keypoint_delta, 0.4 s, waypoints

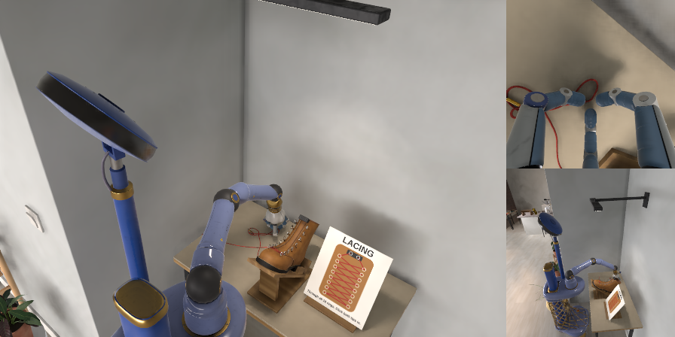R 139 1351 1424, 10 99 12, 80 -1 -59, 18, tips 0 -17 133, 15 9 133, -15 9 132. Base. Camera 2174, 1 57 82, 100 -2 0

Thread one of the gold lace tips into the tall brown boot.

R489486505478503481500501510t500500501i500500500m501500500
